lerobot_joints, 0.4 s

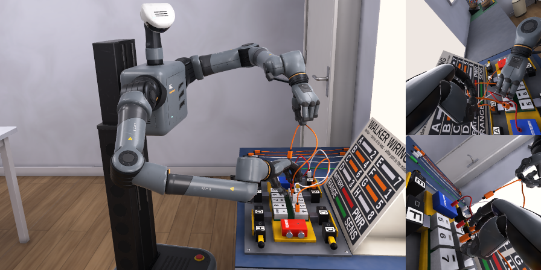R joints 9 60 -26 95 -53 34 84, 564 -195 83, 46 31 -83, 30 83 48, 38, tips 19 16 124, 26 71 125, 6 70 125, -15 70 121. L joints 96 39 -78 92 91 -52 18, 600 -111 264, 0 0 -100, -53 85 0, 0, tips 18 -38 108, 24 -50 109, 6 -45 64, -14 -43 56. Torso joints 558. Base. Camera 610 -1358 623, -26 92 -30, 96 26 -5
{"right_j1.pos": 9.0, "right_j2.pos": 60.2, "right_j3.pos": -26.3, "right_j4.pos": 95.1, "right_j5.pos": -53.2, "right_j6.pos": 33.5, "right_j7.pos": 83.7, "right_grip.pos": 40, "right_thumb_x.pos": 19.2, "right_thumb_y.pos": 15.9, "right_thumb_z.pos": 124.1, "right_index_x.pos": 25.7, "right_index_y.pos": 70.6, "right_index_z.pos": 124.7, "right_middle_x.pos": 5.6, "right_middle_y.pos": 70.4, "right_middle_z.pos": 124.8, "right_ring_x.pos": -14.6, "right_ring_y.pos": 69.9, "right_ring_z.pos": 121.3, "left_j1.pos": 95.6, "left_j2.pos": 39.3, "left_j3.pos": -77.6, "left_j4.pos": 92.3, "left_j5.pos": 90.7, "left_j6.pos": -51.8, "left_j7.pos": 17.7, "left_grip.pos": 0, "left_thumb_x.pos": 17.7, "left_thumb_y.pos": -38.0, "left_thumb_z.pos": 107.5, "left_index_x.pos": 24.2, "left_index_y.pos": -50.1, "left_index_z.pos": 109.0, "left_middle_x.pos": 5.6, "left_middle_y.pos": -44.7, "left_middle_z.pos": 63.6, "left_ring_x.pos": -13.5, "left_ring_y.pos": -42.6, "left_ring_z.pos": 56.3, "t1.pos": 557.8, "forward.pos": 0.0, "left.pos": 0.0, "turn_left.pos": 0.0}

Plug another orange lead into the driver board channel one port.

{"right_j1.pos": 13.7, "right_j2.pos": 75.3, "right_j3.pos": -29.5, "right_j4.pos": 108.3, "right_j5.pos": -60.9, "right_j6.pos": 30.2, "right_j7.pos": 96.8, "right_grip.pos": 32, "right_thumb_x.pos": 17.2, "right_thumb_y.pos": 22.9, "right_thumb_z.pos": 124.1, "right_index_x.pos": 25.5, "right_index_y.pos": 70.2, "right_index_z.pos": 124.8, "right_middle_x.pos": 5.6, "right_middle_y.pos": 70.6, "right_middle_z.pos": 124.8, "right_ring_x.pos": -14.2, "right_ring_y.pos": 70.2, "right_ring_z.pos": 121.2, "left_j1.pos": 97.0, "left_j2.pos": 38.0, "left_j3.pos": -76.2, "left_j4.pos": 90.1, "left_j5.pos": 92.2, "left_j6.pos": -53.8, "left_j7.pos": 16.9, "left_grip.pos": 0, "left_thumb_x.pos": 18.7, "left_thumb_y.pos": -48.2, "left_thumb_z.pos": 102.4, "left_index_x.pos": 23.2, "left_index_y.pos": -40.3, "left_index_z.pos": 102.0, "left_middle_x.pos": 5.6, "left_middle_y.pos": -44.0, "left_middle_z.pos": 64.1, "left_ring_x.pos": -13.4, "left_ring_y.pos": -42.4, "left_ring_z.pos": 56.5, "t1.pos": 558.0, "forward.pos": 0.0, "left.pos": 0.0, "turn_left.pos": 0.0}
